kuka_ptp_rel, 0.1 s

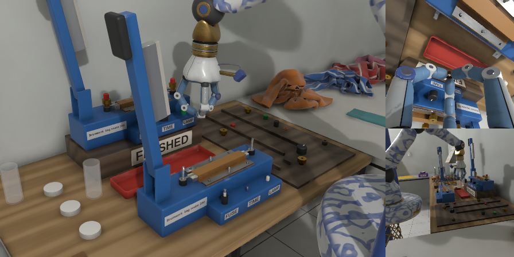R joints -27 36 35 86 -18 63 -61, 374 413 147, -4 6 -100, -59 81 8, 10, tips 0 -14 132, 10 6 133, -12 6 133. Torso joints 468. Base. Camera -494 504 528, 90 -8 -43, -8 -100 3

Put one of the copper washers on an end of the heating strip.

PTP_REL {A1 -1.38, A2 -1.38, A3 0.63, A4 2.82, A5 0.64, A6 -1.80, A7 2.44}
GRIP(0.0)
